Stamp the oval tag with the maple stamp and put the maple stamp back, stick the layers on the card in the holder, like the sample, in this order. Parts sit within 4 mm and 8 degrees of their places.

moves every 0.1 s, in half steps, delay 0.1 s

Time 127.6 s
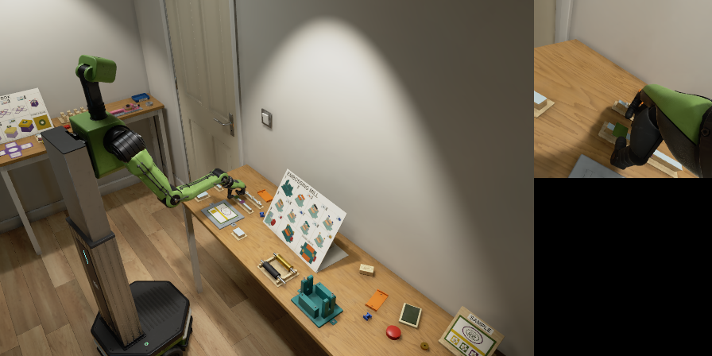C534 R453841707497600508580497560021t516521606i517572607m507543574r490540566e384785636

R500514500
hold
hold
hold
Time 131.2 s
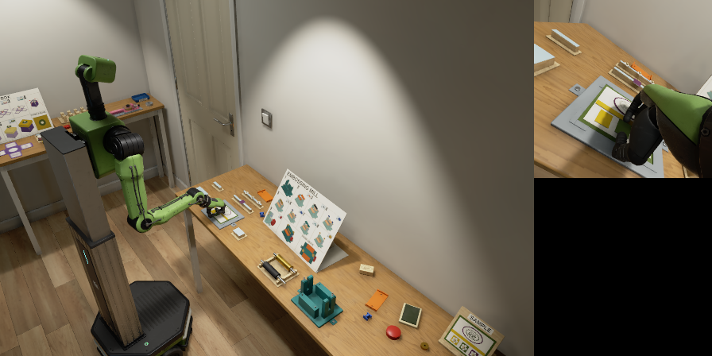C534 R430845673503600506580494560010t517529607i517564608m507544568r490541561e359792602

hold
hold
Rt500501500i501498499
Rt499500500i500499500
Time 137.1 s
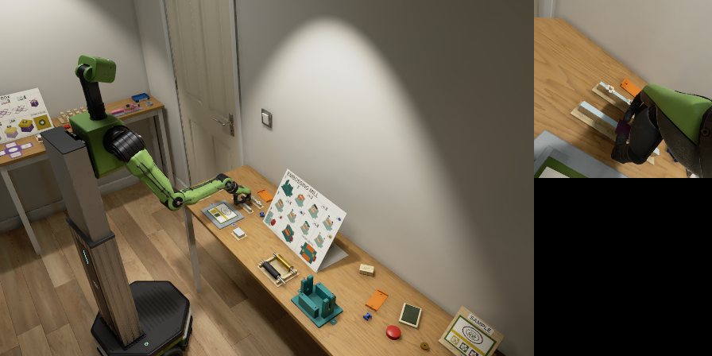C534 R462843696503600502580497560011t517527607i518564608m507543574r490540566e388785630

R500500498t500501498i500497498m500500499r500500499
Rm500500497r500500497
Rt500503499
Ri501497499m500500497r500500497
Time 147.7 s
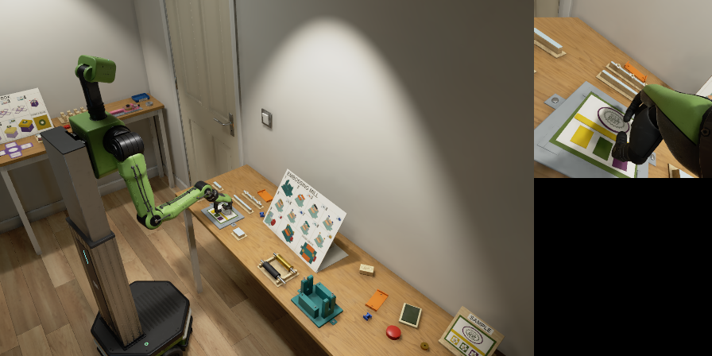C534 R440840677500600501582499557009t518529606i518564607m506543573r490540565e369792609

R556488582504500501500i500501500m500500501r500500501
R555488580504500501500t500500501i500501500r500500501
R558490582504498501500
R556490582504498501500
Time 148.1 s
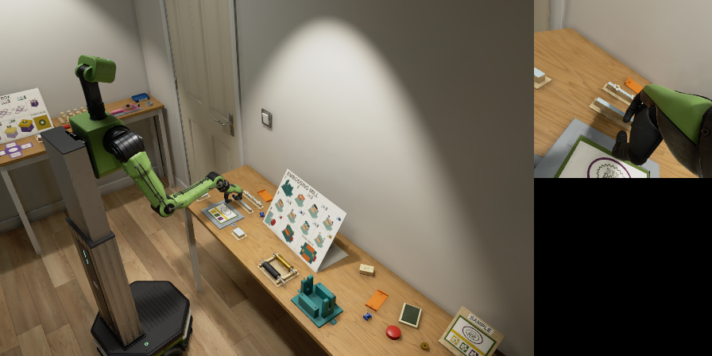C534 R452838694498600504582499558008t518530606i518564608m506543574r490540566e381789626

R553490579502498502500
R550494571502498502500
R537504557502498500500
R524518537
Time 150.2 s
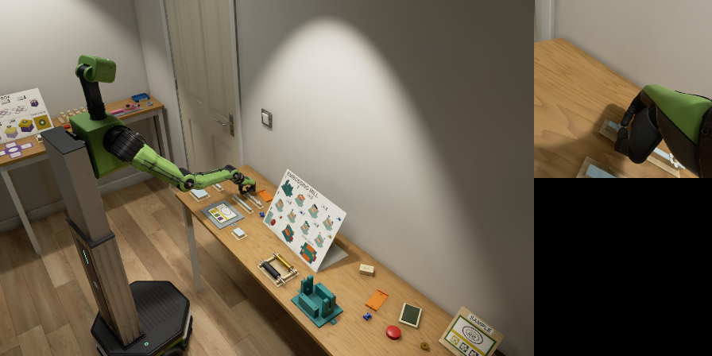C534 R466842717497600507580498560000t517536607i519555609m506543574r490540566e399773649

Rt501502497i501495497m500500497r500500497
hold
Rt500503499i501495498m500500497r500500497
Rm500500497r500500497
Rm500500497
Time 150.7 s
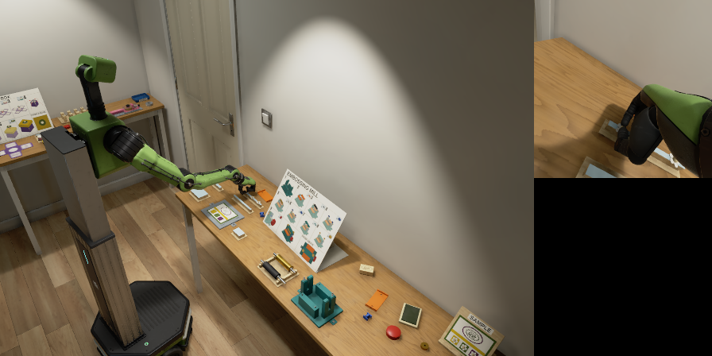C534 R467843717497600507580498560000t518536606i519555608m506543571r490540563e399773649

Rm500500497r500500497
Ri501495497m500500497
Rm500500497r500501498
Rt500502499i500496498m500501498
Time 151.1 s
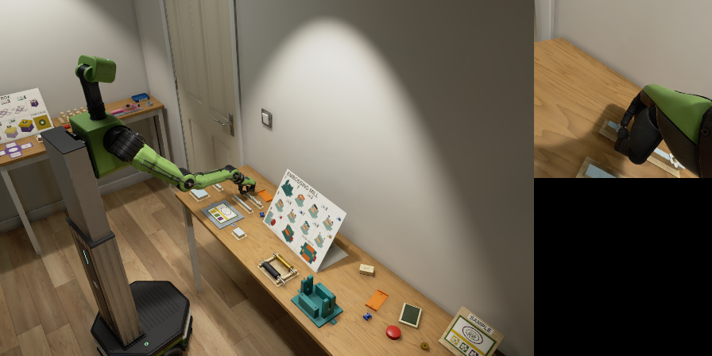C534 R467842717497600507580498560000t518536606i519555609m506543567r490541559e399773649

hold
Rt500503498i501495497
Rr499501499
hold
R500494500
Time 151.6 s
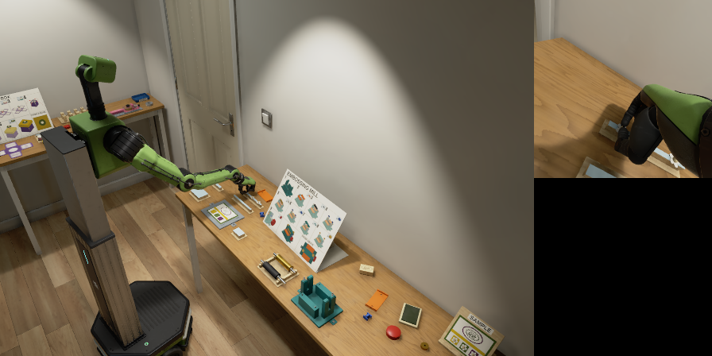C534 R467842717497600507580498560000t517536606i519555608m506544565r490542558e399773649

R498484498m500500499
R495474495500500500500i501496498
R488472488t501503499m500500501r500500501
R472480476
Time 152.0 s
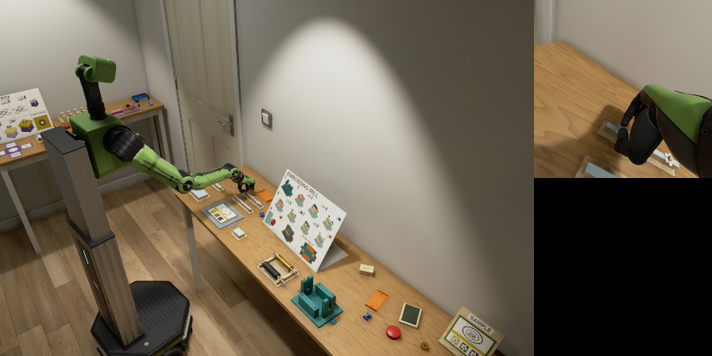C534 R466839716497600507580498560000t517535606i519554608m506544564r489542558e398774647

R453492461m500500502
R439500447t500504498
R430504440502500500500
R425508435t500505498i500496498m500500499
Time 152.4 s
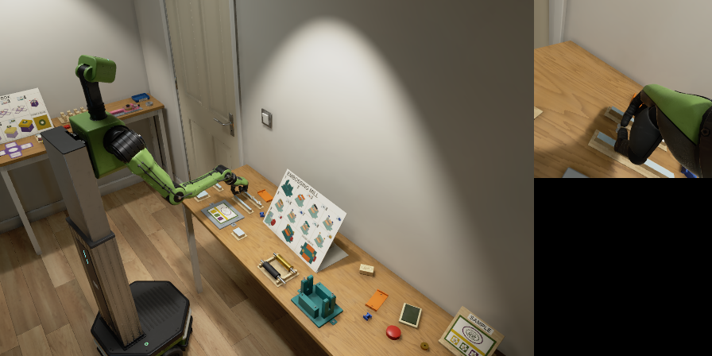C534 R455837707497600507580498560000t518535607i519554608m506544566r489542558e388783638

R423508433r500500499
R423508433m500500498
R423508435
R421510436500500502500
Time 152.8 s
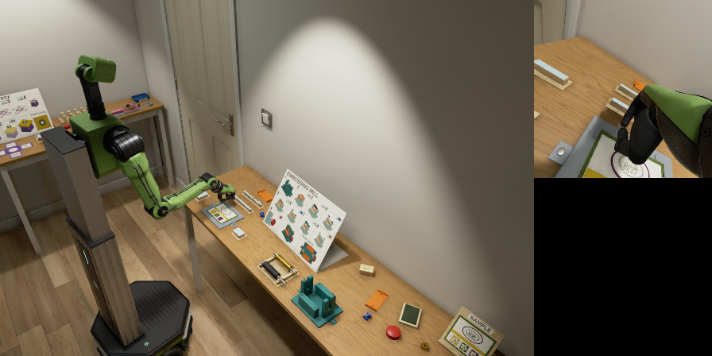C534 R439839692498600508580497560000t517535607i519554608m506544565r489542558e372791623

R426510439
R446514456
R470518474
R488518490t501504498
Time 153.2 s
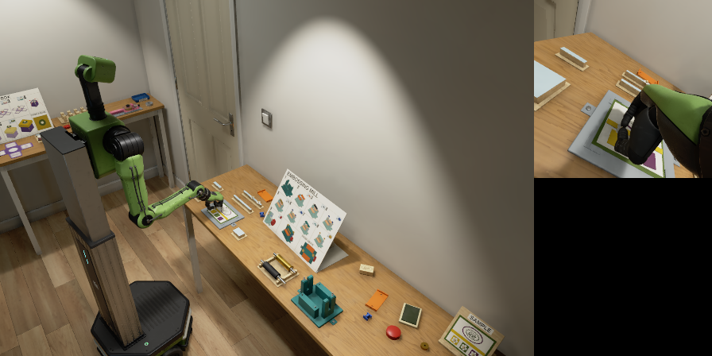C534 R426841681497600508580497560000t517535607i519554608m506544564r489542558e358793610

R496514499t501503498i501497498m500500501r500500501
R500508502m500500502r500499502
Rt500503499m500500503
hold
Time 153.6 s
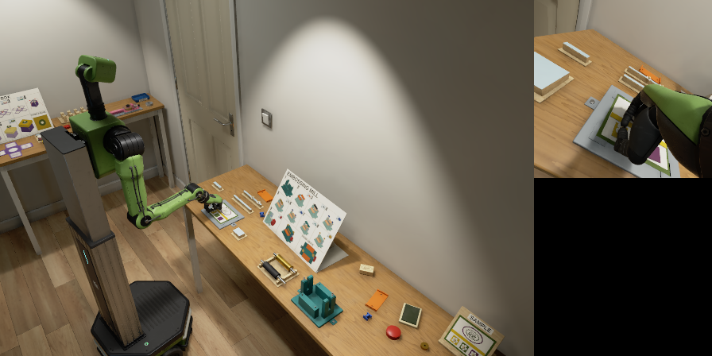C534 R425843680497600508580498560000t518535606i519554608m506544566r489542559e356793609

hold
R500504498
R500508498498500500500
R500512498
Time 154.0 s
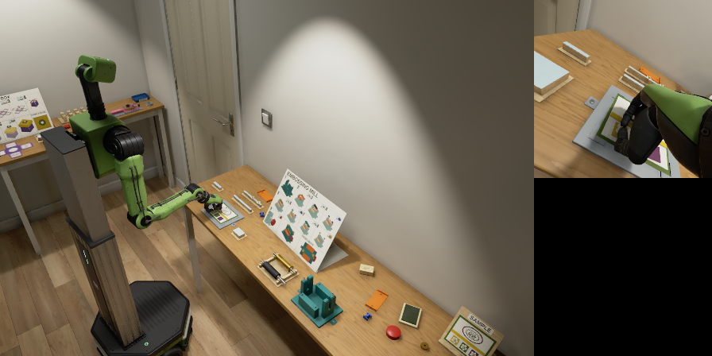C534 R425844680497600508580498560000t517535607i519554608m506544567r489541559e357793609

R500514500
hold
hold
Rr500500501
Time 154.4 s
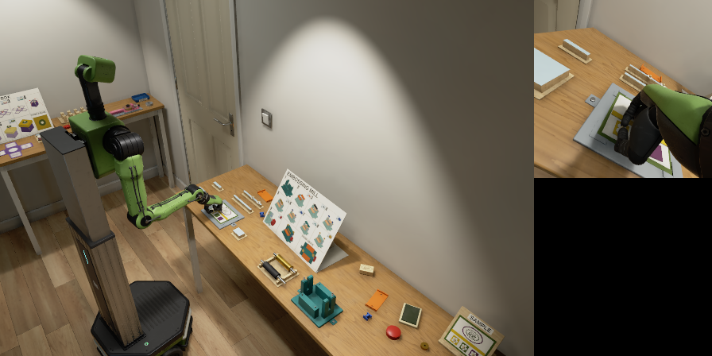C534 R425845680497600508580498560000t517535606i519554608m506544567r489541559e357793609

hold
Rr501500500
R500504498t500501500i500499500r500500499
R500502498t500499500i500501500
R500500498t500497500i500502500
Rt500496501i500504500
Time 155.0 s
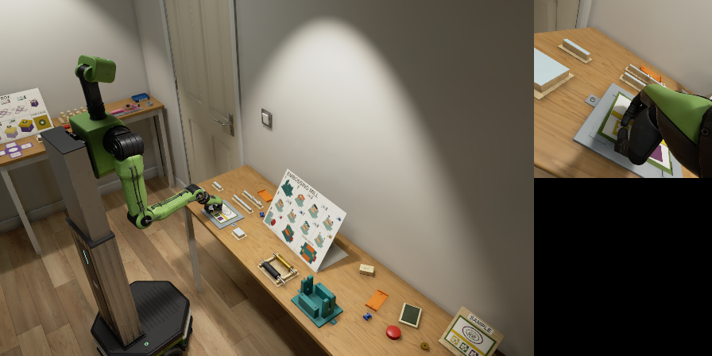C534 R425845680496600507580498560000t517535606i519554608m506544567r490541559e357793609

Rt500495501i500505500
Rt500494501i499508500m500500503r500499503
Rt500494501m500499505r500499505
Rt500496500m500499505r500499505
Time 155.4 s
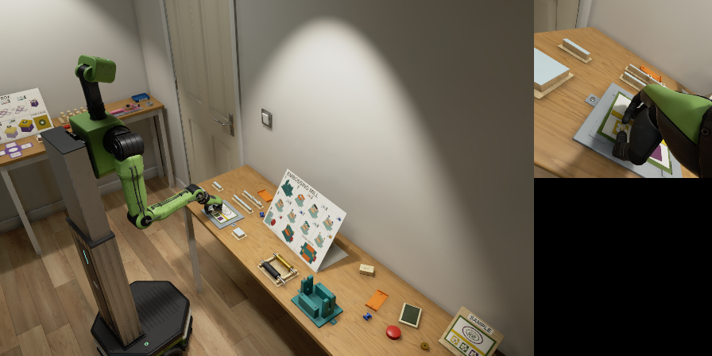C534 R425845680496600507580498560009t517529607i519562608m506544569r490541561e357793608

Rt500501499i499501500
Rt500503499m500500502r500500502
R500498502
R500486502t500502500
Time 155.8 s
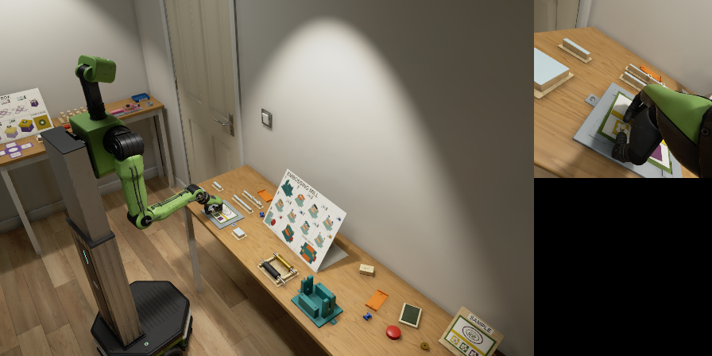C534 R425845680496600507580499560010t517529606i518564608m506543573r490540565e357793608

R507474505500500498500
R529470516
R555474530497500496500
R575482541495498497500
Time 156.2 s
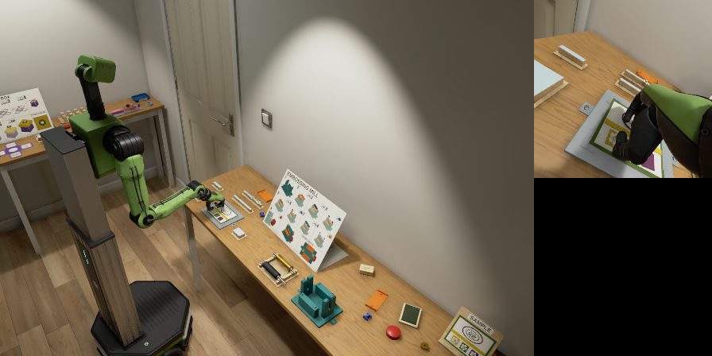C534 R429840682498600507580498560008t517530606i518564608m506543574r490540566e359793610

R586488545495498495500
R590490546495500497500
R590492544495500497500
R590490544495500497500
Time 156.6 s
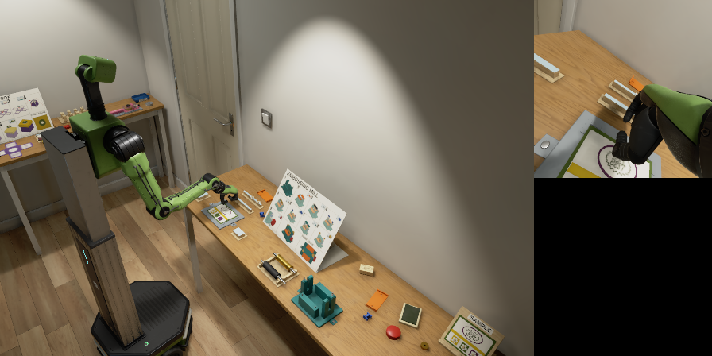C534 R447838692500600503580498560008t517530606i518564608m506543574r490540566e374791621

R590490544
R588490545498502498500
R582494542498502498500
R566504532
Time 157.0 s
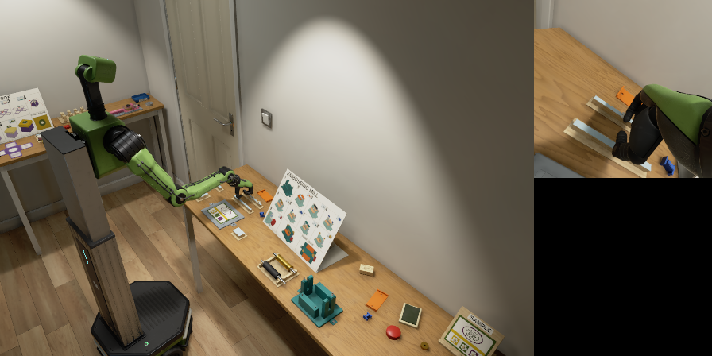C534 R466836701501600500580499560008t517530606i518564608m506543574r490540566e391783634

R546516521
R524524510
R509524503
R502522500
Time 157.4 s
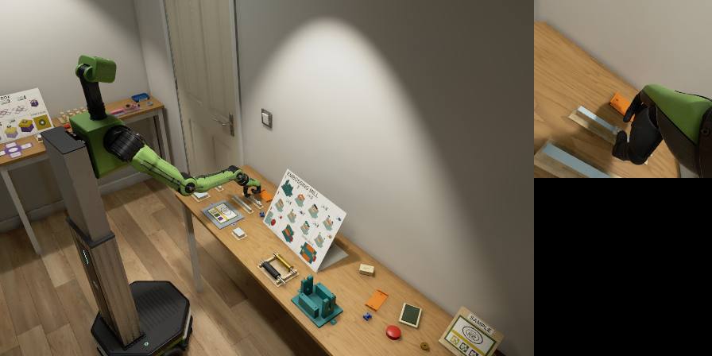C534 R475840706502600500580499559008t517530606i518564608m506543574r490540566e401775643

R500516498
R500508500
hold
R500500500
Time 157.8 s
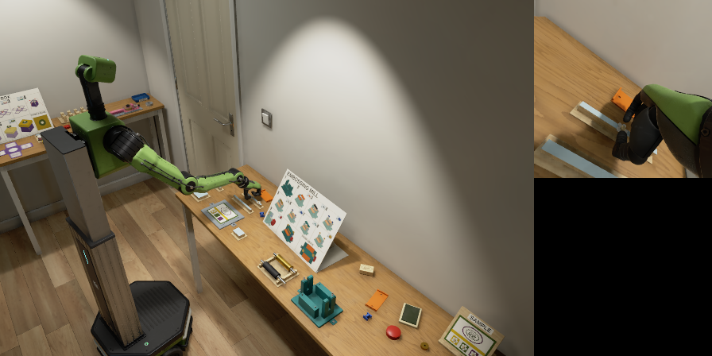C534 R475842705502600500580498559008t517530606i518564608m506543574r490540566e402774643

hold
Rt500503500i500496500
Rt500504500i500495500
Rt500504500i501495500
Ri501495500
Rt500502500i501495500
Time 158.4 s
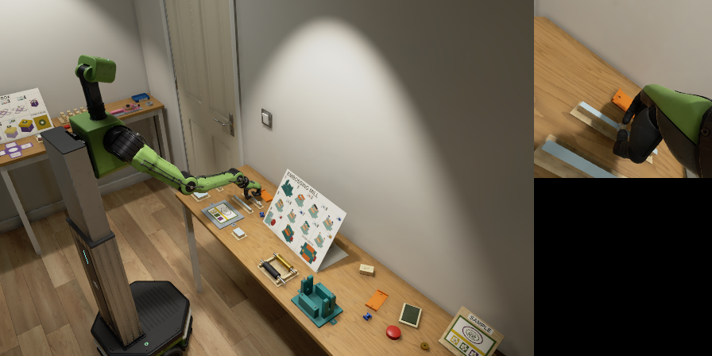C534 R475843705502600500580498559003t518533606i518560608m506543574r490540566e402774643

Rt500502500i500495500
Rt500502500i500495500
Rt500503500i500500499
Rt500499499i500499499
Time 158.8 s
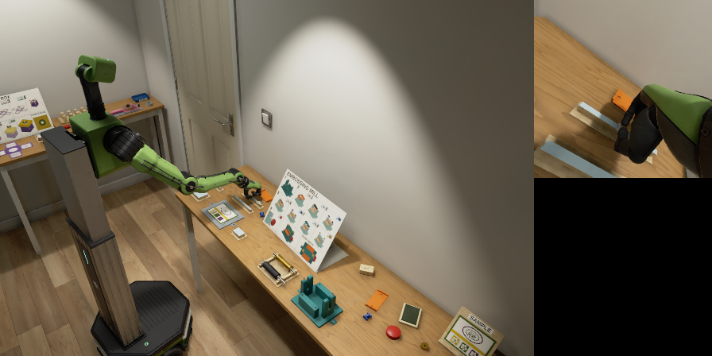C534 R475842706502600500580498559000t517536607i519555609m506543574r490540566e402774643

Rt501501498i501496498m500500499r501500499
Rt500502498i501495498m500500497r501500497
hold
Rt500504498m500500497r500500497
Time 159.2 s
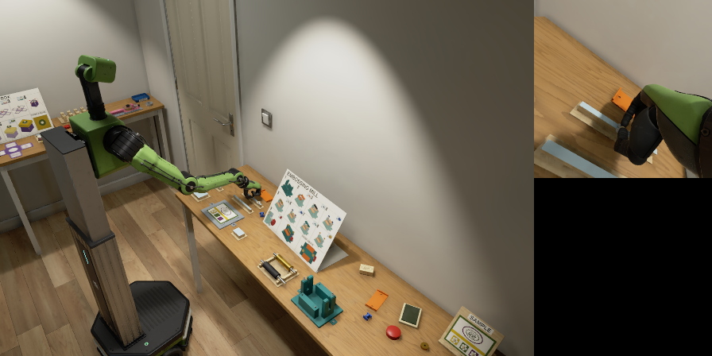C534 R475842705502600500580498559000t518535606i519554608m506543572r490540564e402774643

Rm500500497r500500497
Rt500503499i500497499m500500497
R500498500m500500497r500501498
R500492500m500501498
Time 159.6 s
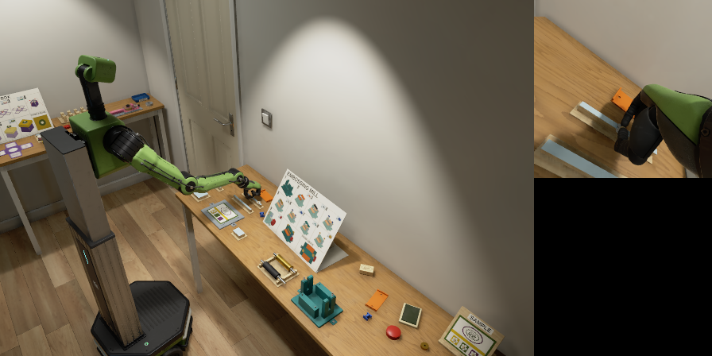C534 R475842705502600500580498559000t517535606i519554608m507543568r490540560e402774643

R498484500
R493476495500500500500
R486474490m500500501
R468482477r500500501
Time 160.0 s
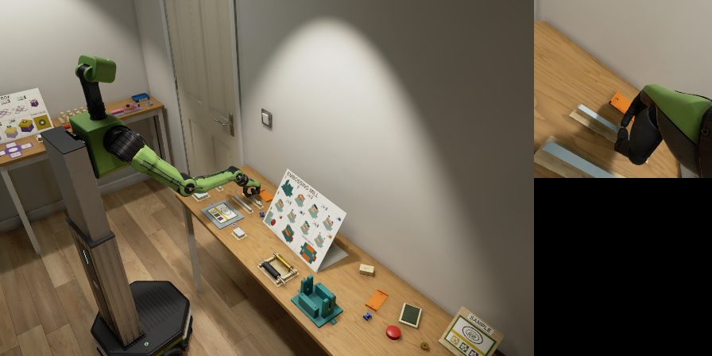C534 R474839705502600500580498559000t517535606i519554608m507544567r490541560e401775642

R450492463
R431500450
R422504443502500500500
R418508442
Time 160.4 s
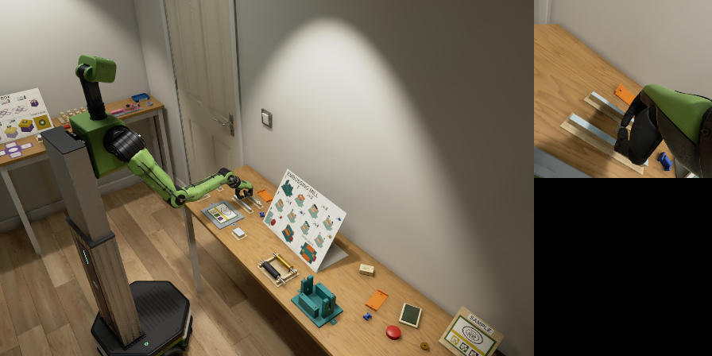C534 R462837696502600500580498559000t517535606i519554608m507544568r490541560e391784632

R418510440502500502500r500500499
R418508440t501504498i501496497m500500499
R418508440i501495497m500500498r500501498
R418510442502500502500
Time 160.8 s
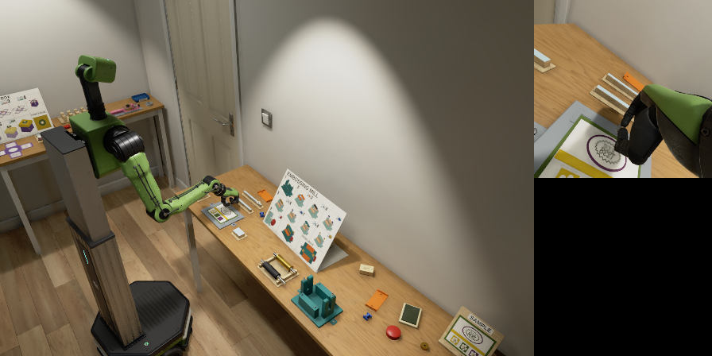C534 R445838683502600502580497559000t518535606i519554608m507544567r490541560e375791617

R423512445503500504500t500505498m500500498r499501498
R443514460
R468518479
R487518494t501504498i501496498
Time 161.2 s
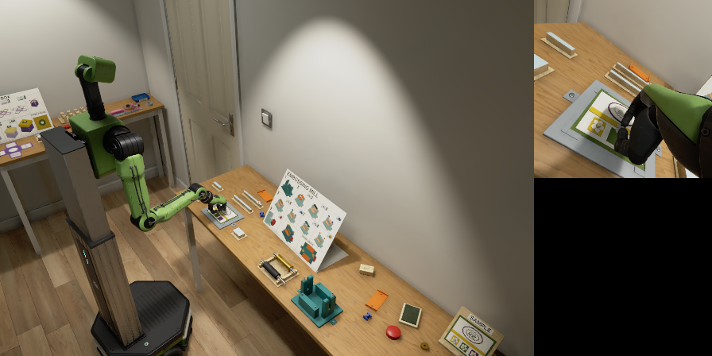C534 R431841673501600503581497559000t518535607i519554608m507544565r489543557e362792604

R496514501498500502500t500503499i500497499m500500501r500499501
R500508500m500500502r501499502
hold
Ri501497498m500500502r500500502
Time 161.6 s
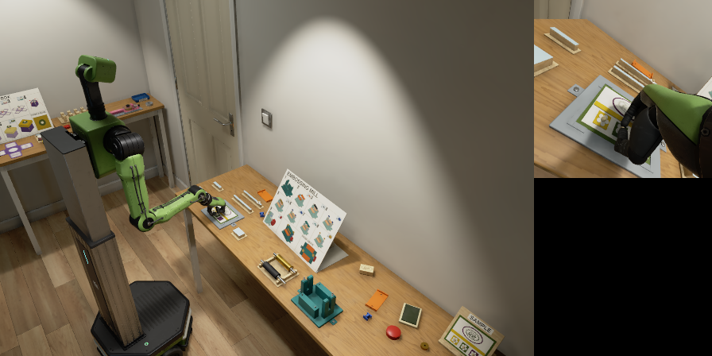C534 R430844672500600503581498559000t517535607i519554609m507544566r490542559e360792603

hold
hold
R500504502
R500508500
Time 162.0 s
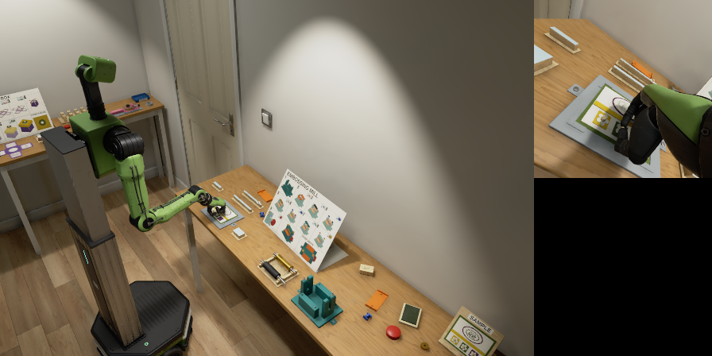C534 R430844672500600502581498559000t517535607i519554608m507544567r490542560e360792603

R500512500
R500514500
R500512500
hold
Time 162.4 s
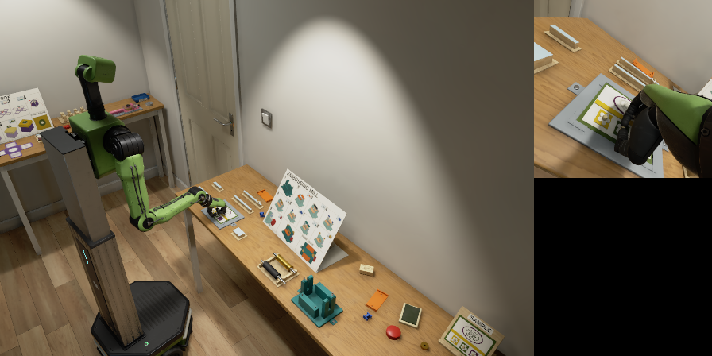C534 R430845673500600503580498559000t517535606i519554608m507544567r490542560e360792604

hold
R500504500t501502500i500499500
R500500500t500501500i500500501
Rt500498500i500502500
Rt500497501i500503500
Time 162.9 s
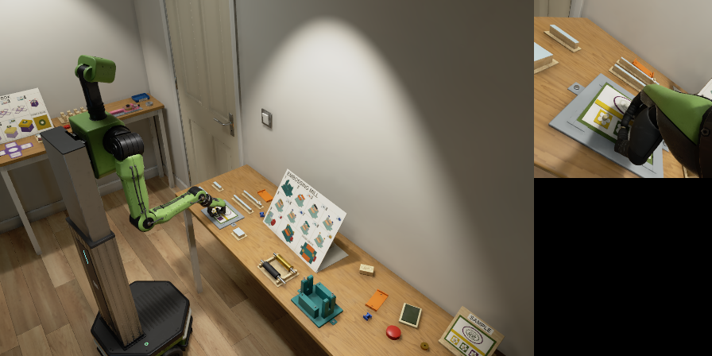C534 R431845673500600503581498559000t517535606i519554608m507544567r490542560e360792604

Rt500495501i500504500
Rt500493501i499509500m500500502r500500501
Rt500493501m500500504r500499503
Rt500494500i499505500m500500505r500499504
